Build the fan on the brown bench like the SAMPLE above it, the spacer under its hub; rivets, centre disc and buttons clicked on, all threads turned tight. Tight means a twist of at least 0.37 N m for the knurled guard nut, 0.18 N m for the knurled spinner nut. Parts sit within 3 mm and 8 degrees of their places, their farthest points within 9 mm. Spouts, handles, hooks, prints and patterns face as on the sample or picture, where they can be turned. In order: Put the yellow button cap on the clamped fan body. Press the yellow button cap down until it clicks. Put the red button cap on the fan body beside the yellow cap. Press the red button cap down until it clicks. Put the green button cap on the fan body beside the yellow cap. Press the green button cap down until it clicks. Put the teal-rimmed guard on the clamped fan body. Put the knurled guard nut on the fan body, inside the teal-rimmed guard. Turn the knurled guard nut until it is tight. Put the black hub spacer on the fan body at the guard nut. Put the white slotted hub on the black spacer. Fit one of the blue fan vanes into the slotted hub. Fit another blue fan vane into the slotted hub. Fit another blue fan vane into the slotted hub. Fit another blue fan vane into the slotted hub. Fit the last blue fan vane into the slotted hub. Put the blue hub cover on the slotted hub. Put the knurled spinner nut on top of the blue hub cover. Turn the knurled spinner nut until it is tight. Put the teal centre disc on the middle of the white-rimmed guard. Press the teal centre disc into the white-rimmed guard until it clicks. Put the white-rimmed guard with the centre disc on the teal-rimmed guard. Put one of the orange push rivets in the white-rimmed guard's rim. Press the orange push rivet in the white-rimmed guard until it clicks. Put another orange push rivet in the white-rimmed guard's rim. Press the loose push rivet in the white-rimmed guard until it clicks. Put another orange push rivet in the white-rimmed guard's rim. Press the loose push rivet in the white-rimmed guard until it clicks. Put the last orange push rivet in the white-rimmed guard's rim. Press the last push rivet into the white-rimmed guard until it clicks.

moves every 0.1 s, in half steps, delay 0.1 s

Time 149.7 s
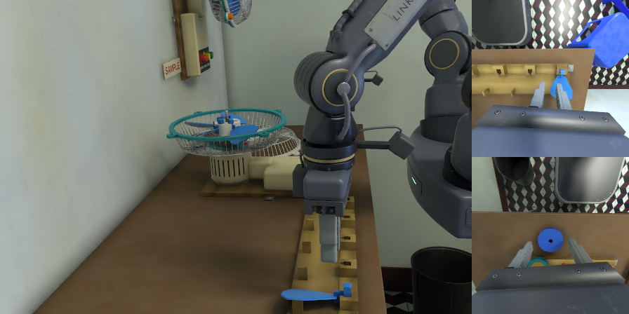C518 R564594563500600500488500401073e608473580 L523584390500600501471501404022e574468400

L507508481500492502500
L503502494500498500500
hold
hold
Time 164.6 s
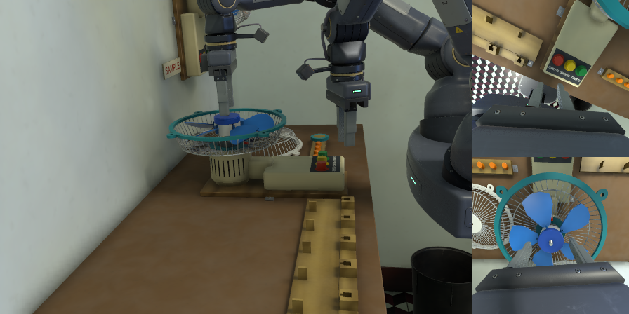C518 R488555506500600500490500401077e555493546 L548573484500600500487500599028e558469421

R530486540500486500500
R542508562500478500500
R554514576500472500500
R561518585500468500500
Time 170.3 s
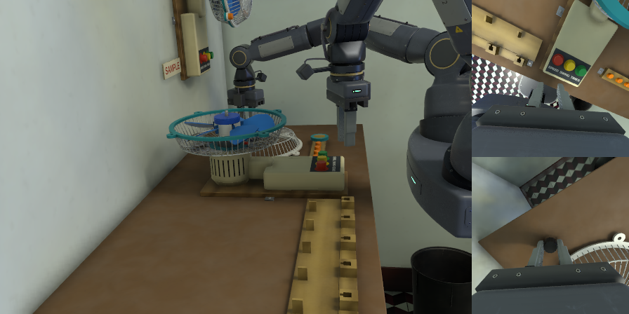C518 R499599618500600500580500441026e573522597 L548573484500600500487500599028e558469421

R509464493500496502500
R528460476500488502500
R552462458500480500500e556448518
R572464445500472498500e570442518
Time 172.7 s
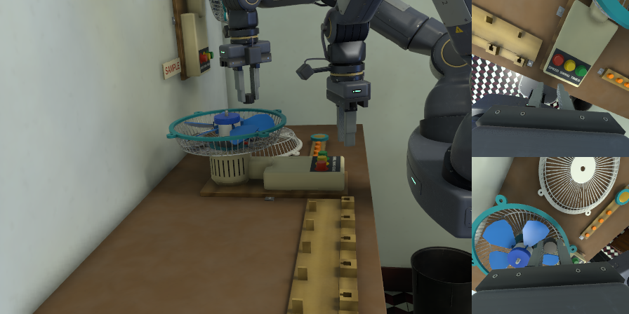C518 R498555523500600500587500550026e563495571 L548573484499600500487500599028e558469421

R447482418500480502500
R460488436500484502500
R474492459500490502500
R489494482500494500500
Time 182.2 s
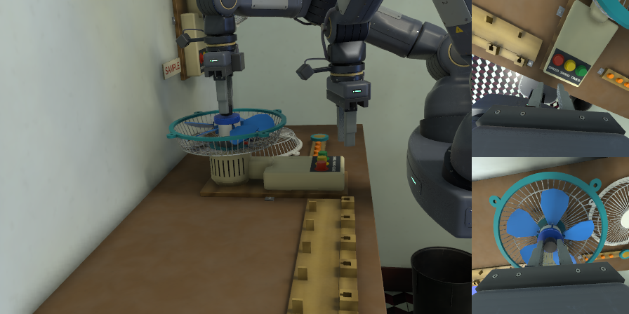C518 R487557505500600500536500593026e550505553 L548573484500600500487500599028e558469421

R502500500500604500500
R502500500500604500500
R502500500500602500500
R502500500500602500500e503492496
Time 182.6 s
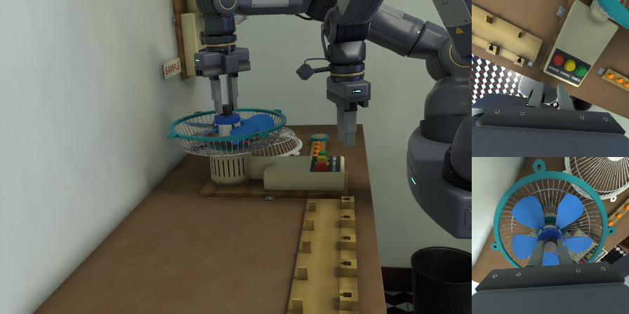C518 R487557505500600500591500540026e551502551 L548573484500600500487500599028e558469421

R502500500500604500500
R502500500500604500500
R504500501500602500500
R504500501500602500500e503492494
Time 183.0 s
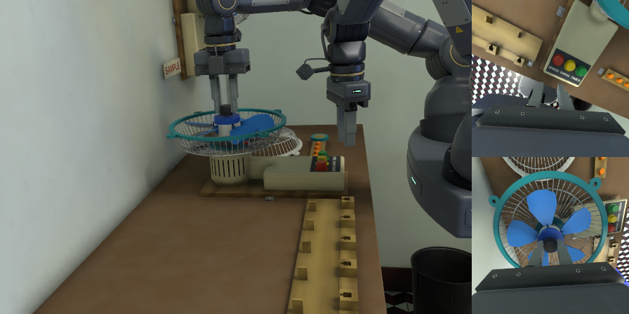C518 R487557505500600500593500464026e552499550 L548573484500600500487500599028e558469421

R504500501500604500500
R504500501500604500500
R504500501500604500500
R504500501500602500500e504490490
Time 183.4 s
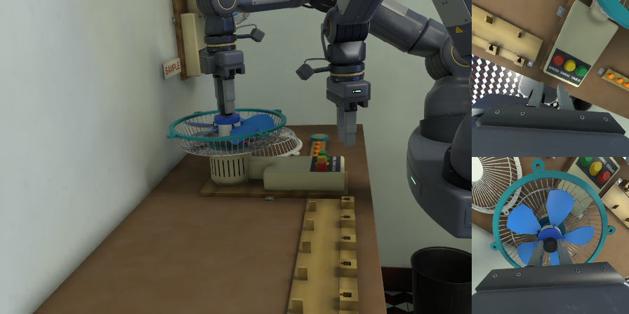C518 R487557505500600500539500408026e553496548 L548573484500600500487500599028e558469421

R504500501500602500500
R504500499500600500500
R504500499500602500500e502492488
R504500499500602500500
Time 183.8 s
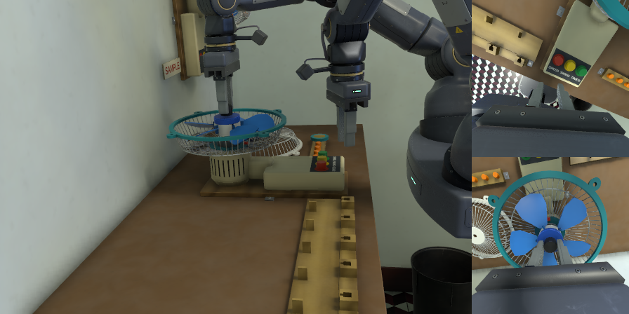C518 R487557506500600500464500407026e555493546 L548573484500600500487500599028e558469421

R504500499500604500500
R504500499500604498500
R504500499500604500500e502494488
R504500499500604500500
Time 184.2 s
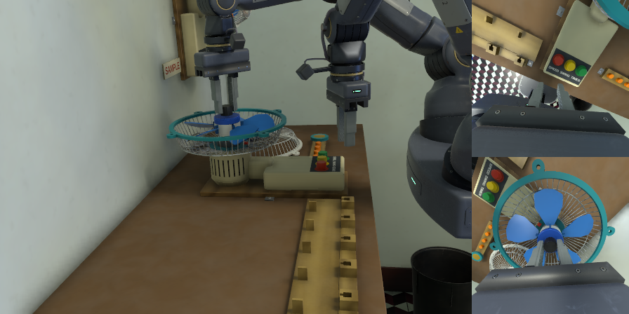C518 R487557506500600500408500460026e556491543 L548573484500600500487500599028e558469421

R504500499500602500500
R504500499500602500500
R502500498500604500500
R502500498500596500500
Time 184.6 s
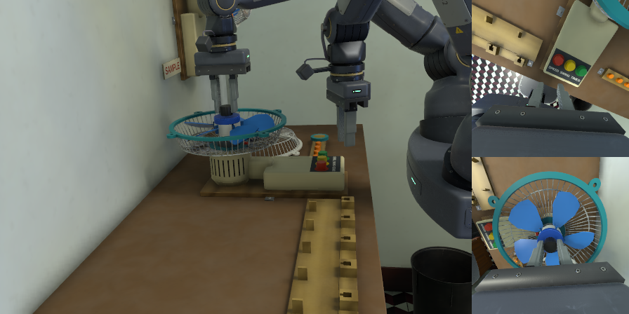C518 R487557506500600500407500537026e557489540 L548573484500600500487500599028e558469421

R502500498500558500500e499500496
R502500498500518500500
hold
hold
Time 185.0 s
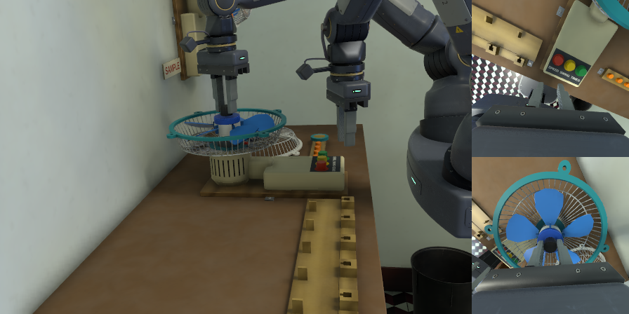C518 R487557506500600500426500567026e558488538 L548573484500600500487500599028e558469421

R502500498498500500510
hold
hold
hold
R502498500500492500500
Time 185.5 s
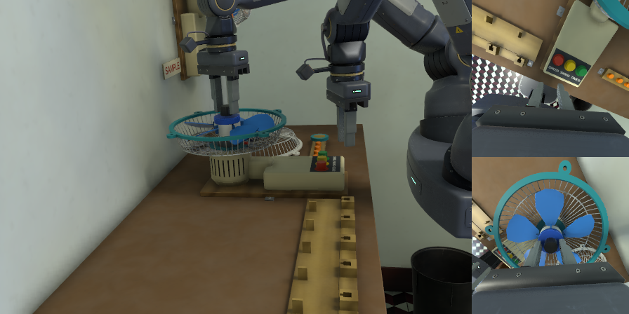C518 R487557505500600500426500567036e558488539 L548573484500600500487500599028e558469421

R502496502500456500500
R502498502500418500500
R504498501500402500500
R504498501500396500500
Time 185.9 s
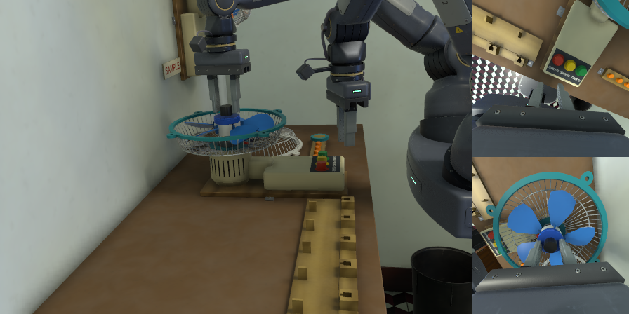C518 R487557505500600500403500522036e557489540 L548573484500600500487500599028e558469421

R502498500500396500500
R502500500500396500500e491518517
R502500500500398500500
R502500500500398500500
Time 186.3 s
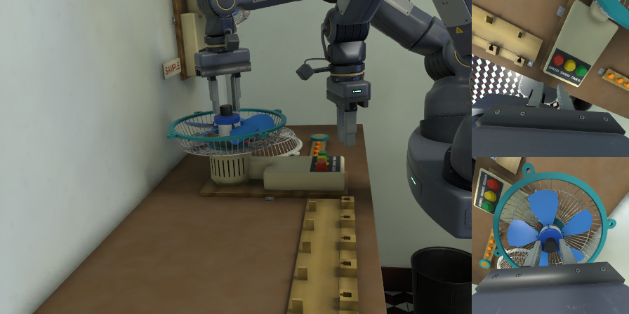C518 R487557506500600500416500446036e555492544 L548573484500600500487500599028e558469421

R502498500500398502500
R502498500500398500500e491516515
R502498500500398500500
R502500500500398500500
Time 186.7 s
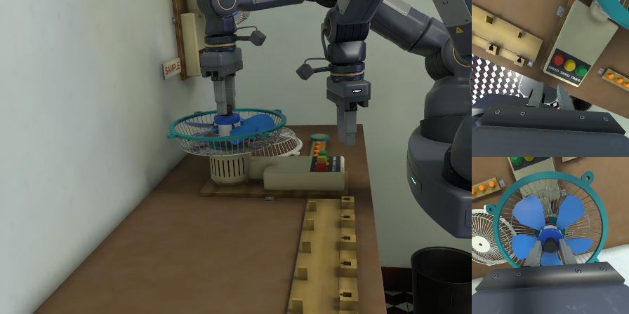C518 R487557505500600500469500405036e555494546 L548573484499600500487500599028e558469421

R502498500500396500500
R502498498500396500500
R502498498500398500500e492518511
R502500500500398500500
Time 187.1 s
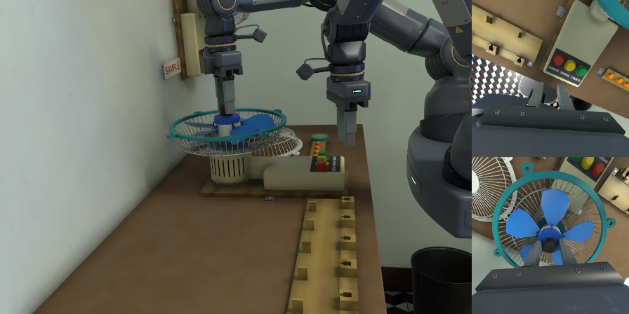C518 R487557505500600500545500411036e553496548 L548573484500600500487500599028e558469421

R502500500500396500500
R502498500500396502500
R502498500500396502500e492516509
R502498500502396500500
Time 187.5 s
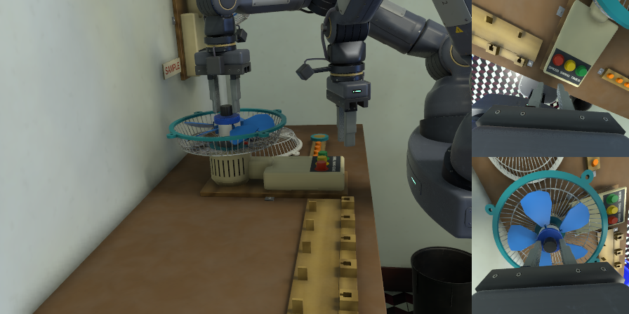C518 R487557505500600499595500468036e552499550 L548573484500600500487500599028e558469421

R502500500502396500500
R502498500500396500500
R502498500500396500500e494518509
R502498498500400500500
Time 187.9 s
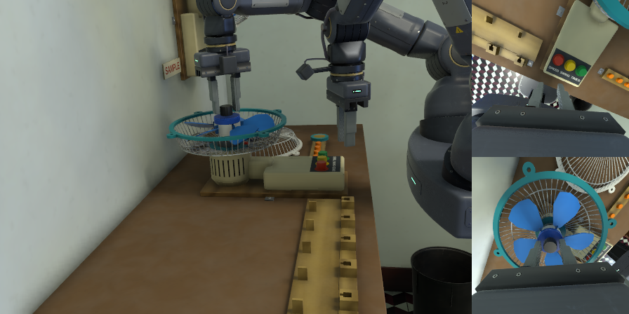C518 R487557505500600500589500545036e551502551 L548573484500600500487500599028e558469421

R502500500500398500500
R502498500500398500500
R504498501500396500500e493516505
R502498500500404500500
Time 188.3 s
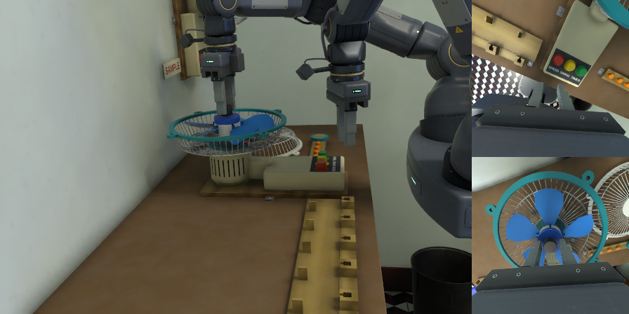C518 R487557505500600500531500595036e550504552 L548573484500600500487500599028e558469421

R502500500500442500500
hold
hold
R502498500500500500483
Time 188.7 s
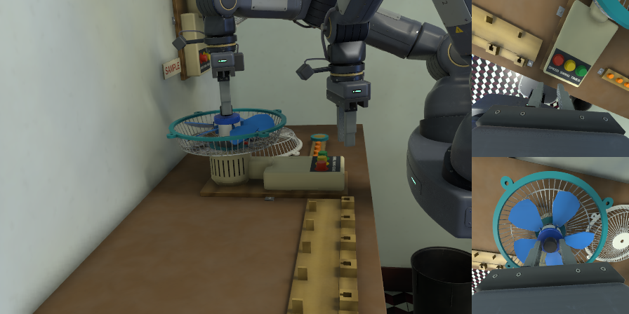C518 R487557506500600500496500600036e549506553 L548573484500600500487500599028e558469421

hold
hold
hold
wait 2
R502498500500508502500
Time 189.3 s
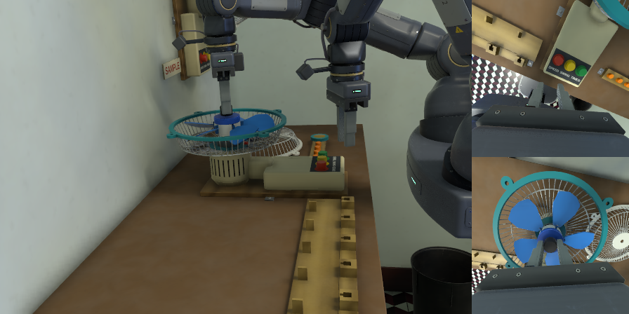C518 R487557505500600500496500600027e549506553 L548573484500600500487500599028e558469421

R502498500500544502500
R502498500500582500490
R502498500500598500500e501494494
R502498500500602500500
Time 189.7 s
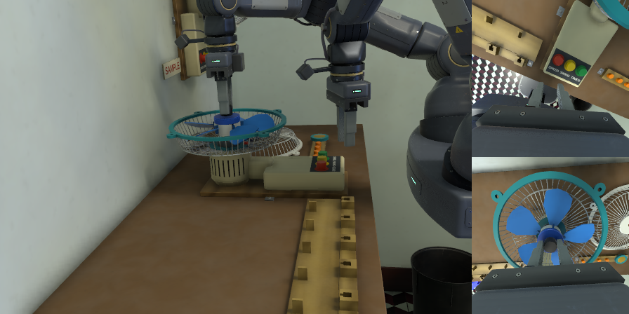C518 R487557505500600500537500593026e550504552 L548573484500600500487500599028e558469421

R502498500500604500500
R502498500500602500500
R502498500500604500500e503494496
R502498500500604502500
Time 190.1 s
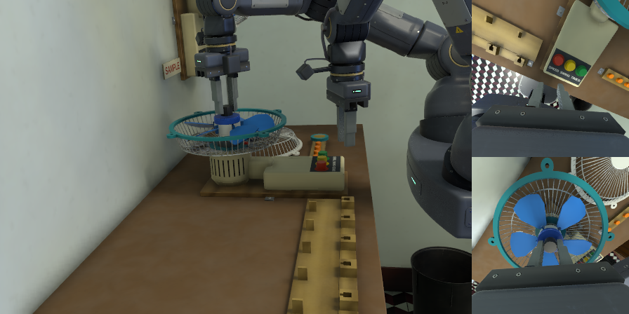C518 R487557505500600500587500549026e551502551 L548573484500600500487500599028e558469421

R502498500500604502500
R502498500500604500500
R504498501500602500500e505492495
R504498501500604502500
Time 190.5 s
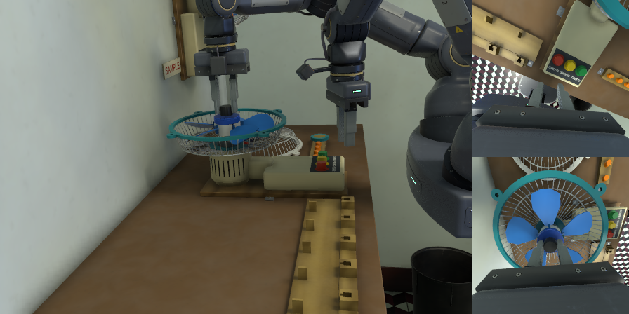C518 R487557505500600500596500473026e552499550 L548573484500600500487500599028e558469421

R504498501500604500500
R504498501500602500500
R504498501500602500500e503492492
R504498501500604500500
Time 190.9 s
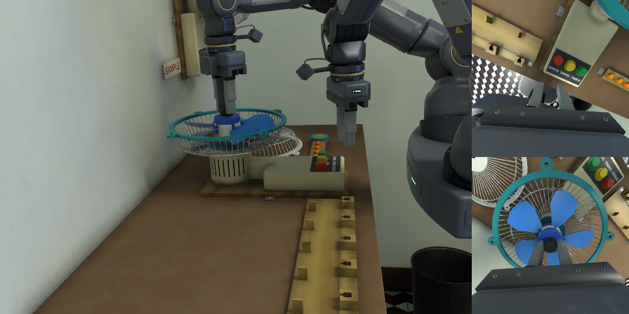C518 R487557505500600500549500413026e553497548 L548573484500600500487500599028e558469421

R504498501500604500500
R504498499500604500500
R504498499500602500500
R504498499500602500500e502492490
